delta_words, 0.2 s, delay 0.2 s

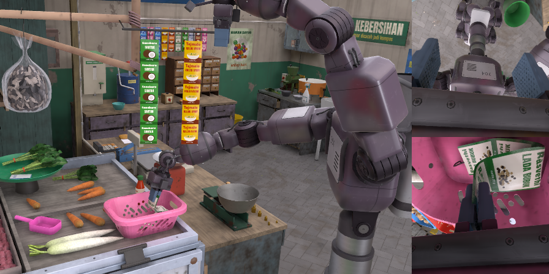R -179 790 1661, -30 93 -21, 79 36 50, 2. L 53 110 1328, 0 100 0, 9 0 100, 94. Camera 1727, 1 30 96, 100 -5 0

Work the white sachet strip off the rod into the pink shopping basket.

R right 5 down 38 away 4 tipleft 1 close 2 L right 0
